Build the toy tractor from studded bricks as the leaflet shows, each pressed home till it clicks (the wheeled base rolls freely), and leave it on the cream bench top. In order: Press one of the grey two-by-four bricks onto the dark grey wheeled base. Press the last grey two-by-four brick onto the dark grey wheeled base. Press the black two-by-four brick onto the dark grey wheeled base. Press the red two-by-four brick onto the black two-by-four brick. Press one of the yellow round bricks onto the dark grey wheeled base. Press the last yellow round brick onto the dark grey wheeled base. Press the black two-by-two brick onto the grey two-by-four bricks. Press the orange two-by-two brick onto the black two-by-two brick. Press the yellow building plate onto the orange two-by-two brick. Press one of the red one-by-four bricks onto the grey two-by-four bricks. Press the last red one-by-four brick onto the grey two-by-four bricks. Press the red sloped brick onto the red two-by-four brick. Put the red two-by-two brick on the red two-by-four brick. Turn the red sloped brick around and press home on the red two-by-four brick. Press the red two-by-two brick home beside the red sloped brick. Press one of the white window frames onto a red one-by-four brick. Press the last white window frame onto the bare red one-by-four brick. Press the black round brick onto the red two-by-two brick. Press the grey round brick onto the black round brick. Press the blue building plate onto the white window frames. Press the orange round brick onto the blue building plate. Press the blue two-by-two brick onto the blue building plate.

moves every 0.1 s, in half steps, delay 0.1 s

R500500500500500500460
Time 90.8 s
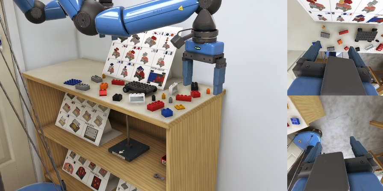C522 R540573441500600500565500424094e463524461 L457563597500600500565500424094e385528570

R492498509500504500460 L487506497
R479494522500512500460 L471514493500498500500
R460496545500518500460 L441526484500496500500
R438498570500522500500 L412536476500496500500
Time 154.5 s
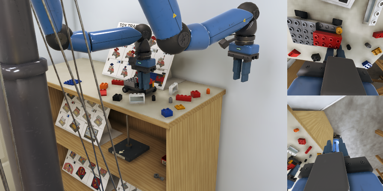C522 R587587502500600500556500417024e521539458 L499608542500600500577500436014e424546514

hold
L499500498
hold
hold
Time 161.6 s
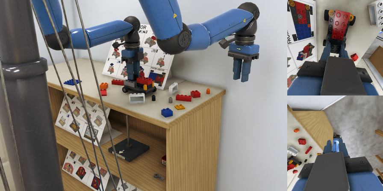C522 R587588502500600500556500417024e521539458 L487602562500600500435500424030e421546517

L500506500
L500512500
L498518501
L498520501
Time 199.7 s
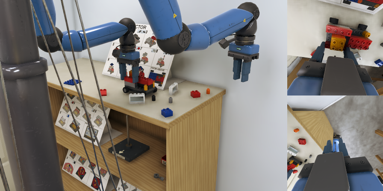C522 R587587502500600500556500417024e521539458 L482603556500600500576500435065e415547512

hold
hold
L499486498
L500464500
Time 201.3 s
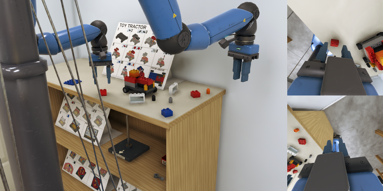C522 R587587502500600500556500417024e521539458 L452606555500600499599500510047e398546497

L500514500
hold
hold
hold
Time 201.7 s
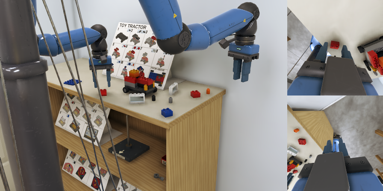C522 R587587502500600500556500417024e521539458 L452609555500600499599500512047e398546496

L500500500
L500506500
L500514500
L500520500
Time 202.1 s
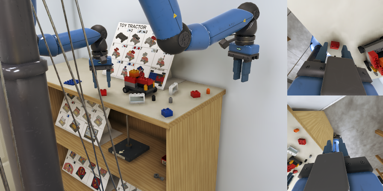C522 R587588502500600500556500417024e521539458 L452610555500600499599500512047e398546496

L500524500503500501500
L500524500
L500518500500500500460
L500510500500500500460
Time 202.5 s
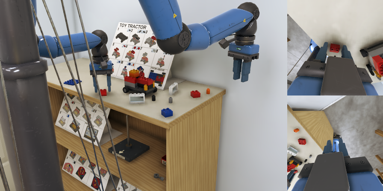C522 R587587502500600500556500417024e521539458 L452615555500600500599500512047e398546497

L500506500500500500460
hold
hold
L500498500500500500460
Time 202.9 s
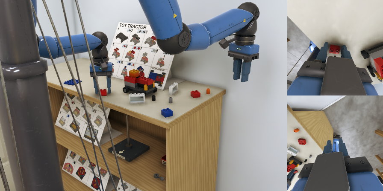C522 R587588502500600500556500417024e521539458 L452616555500600500599500512037e398546497

L500498500500500500469
hold
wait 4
L499478498
L502454499500502500500
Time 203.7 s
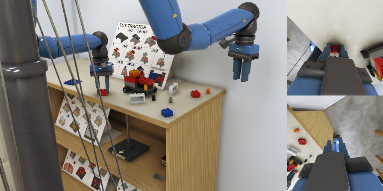C522 R587587502500600500556500417024e521539458 L452616555500600500599500512030e398546497

L509430499500518500500
L518416499500536500500
L533424497500556500500
L548442495498572501500
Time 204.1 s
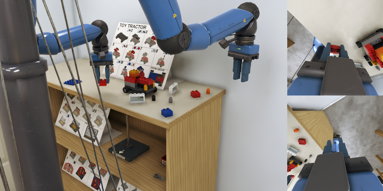C522 R587587502500600500556500417024e521539458 L454602555500600501600500498030e398546497

L557458494498578501500
L561468494500580500500
L563476493500580500500
L561480494499578498500
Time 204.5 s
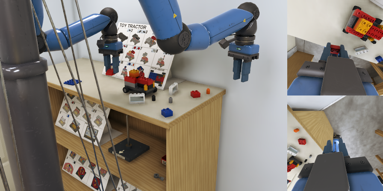C522 R587588502500600500556500417024e521539458 L466591553500600501583501444030e404547504

L561484494499578498500
L562488491500578500500
L563492493500578500500
L561494494500578500500
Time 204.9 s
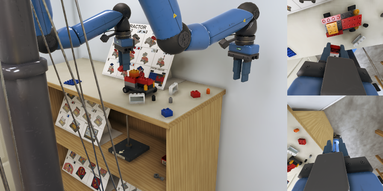C522 R587587502500600500556500417024e521539458 L480588552500600500536500407030e413547511

L561498494500578500500
L559504493499578498500
L554510493499576498500
L548518495500570500500
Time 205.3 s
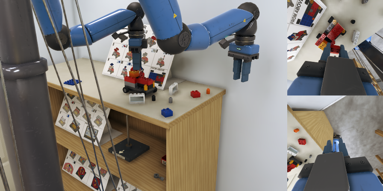C522 R587588502500600500556500417024e521539458 L493588550500600500477500403030e423546515

L535524496500556500500
L520526498499540498500
L511522498501524497500
L504516500502510499500
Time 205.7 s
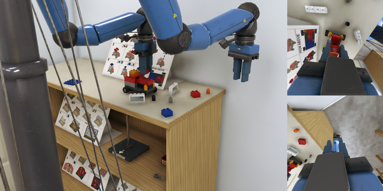C522 R587588502500600500556500417024e521539458 L501593549500600500438500421030e429544517

hold
hold
hold
hold
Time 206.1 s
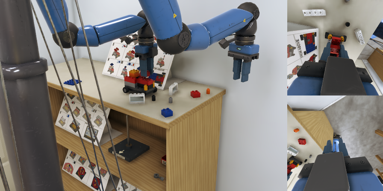C522 R587588502500600500556500417024e521539458 L502595549500600500435500424030e429544517

L497506499
L497510499
L499510498
hold
L500502500
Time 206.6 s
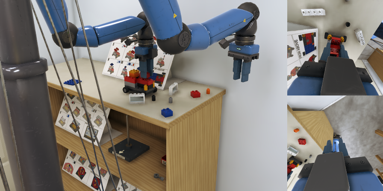C522 R587587502500600500556500417024e521539458 L502597549500600500435500424030e429544517

L500502500
L500504500
hold
L500502500
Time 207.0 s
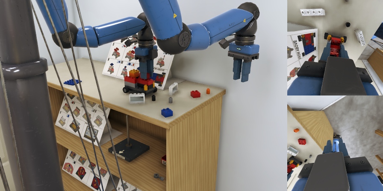C522 R587588502500600500556500417024e521539458 L502597549500600500435500424030e429544517

L500504500
L500510500
L498516501
L498520501
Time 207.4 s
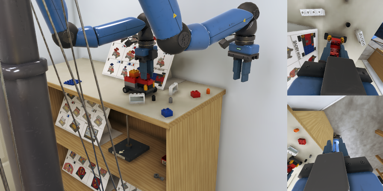C522 R587587502500600500556500417024e521539458 L502598549500600501435501424030e429544517

L498520501
hold
hold
L498510501
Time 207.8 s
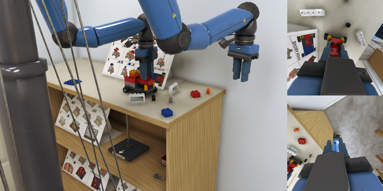C522 R587587502500600500556500417024e521539458 L502598549500600501435501424030e429544517

L498502501
L498500501
hold
hold
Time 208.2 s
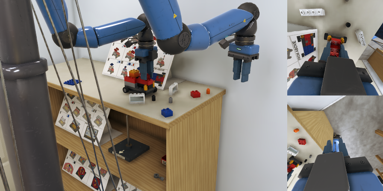C522 R587588502500600500556500417024e521539458 L502598549500600500435500424030e429545517

hold
L500500500500502500510
hold
hold
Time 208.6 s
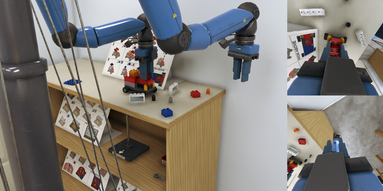C522 R587587502500600500556500417024e521539458 L502598549500600500435501424030e429545517

hold
hold
hold
R498498501500498500523 L500496500
R492494510500488500500 L500480500
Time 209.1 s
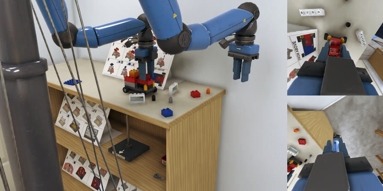C522 R587587502500600500556500417024e521539458 L502598549500600500434500425040e429545517

R480492521500474500500 L497462499
R458494546500454500500 L491448496501498497500
R439500569500436500500 L478444494501496495500
R426506583500428500500 L447452485505494492500
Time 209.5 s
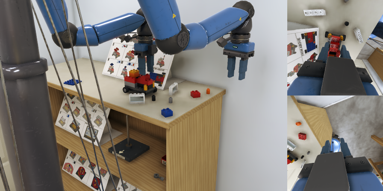C522 R584586506500600500567500426034e519539460 L501593549501600501434501425040e428545516

R421514586500426500500 L416468476507492489500
R419524587500424500500 L398484470510492485500
R423536585501426502500 L391496469510492485500
R434554574503434501500 L390506468508492486500
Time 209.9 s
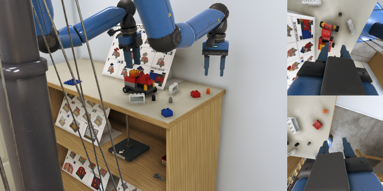C522 R565590527500600499598500480047e514539466 L485583544510599506439511421040e410547508

R449566558503446501500 L393514468508492486500
R468564536500462500500 L395524467508492486500
R487552517500480500500 L398532470508492486500
R496536505503492501500 L413542475508492486500
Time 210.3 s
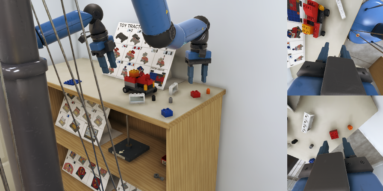C522 R554603540500600499598500522047e512537473 L461586537520597513446522419040e380541492

R500520500503496501500 L432552480506492487500
R502508499 L460550487
L483540494502498496500
L496522500
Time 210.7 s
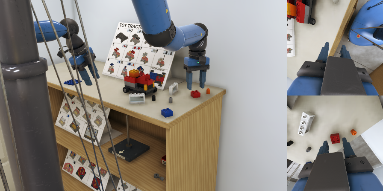C522 R553608540500600500596500526047e512537473 L446596533528594519453530417040e364530478

hold
hold
R499500498
hold
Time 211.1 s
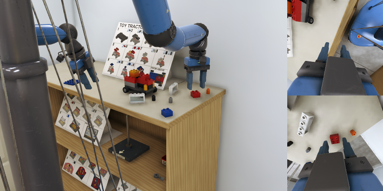C522 R553608541500600500597500526047e512537473 L446599533529594519453531417040e364530477

hold
R500506500
R500514500
R500522500
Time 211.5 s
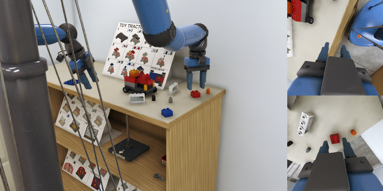C522 R553609540500600500597500526047e512537473 L446599533529594519453531417040e364530477

R500526500
R500522500
R499516498499500498460
R499512498499500498460
